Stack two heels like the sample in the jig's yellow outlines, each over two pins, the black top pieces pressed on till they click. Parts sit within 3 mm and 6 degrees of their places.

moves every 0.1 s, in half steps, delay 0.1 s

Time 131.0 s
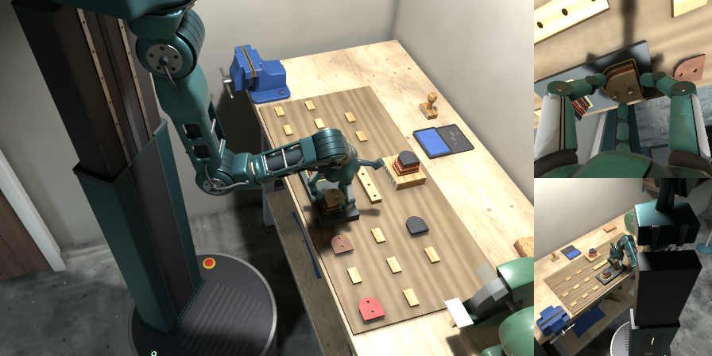C549 R541739443500600500445500416058t500463652i532519652m468519652e471707433

R503460490500502500500t500499500
R506446475
R512456445500504500500
R518480414500506500500
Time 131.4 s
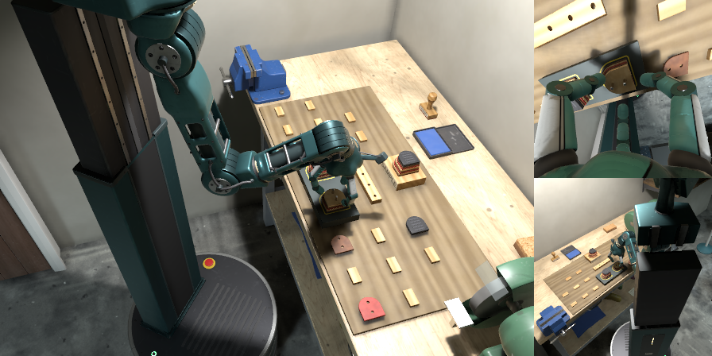C549 R543731437500600500444500417059t500462652i533519652m467519652e476706431

R523498396500508500500
R523502390500508500500
R523502392500508500500
R523500392500508502500
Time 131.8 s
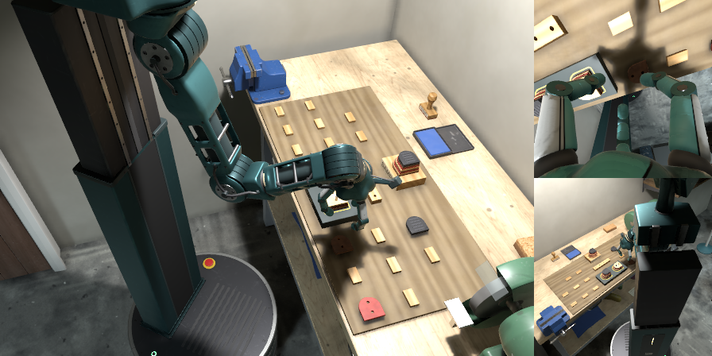C549 R547731416500600501440501420059t500462652i533519652m467519652e483704424

R523500392498508500500
R523500392498508500500
R521502394498508500500
R521500392498508500500
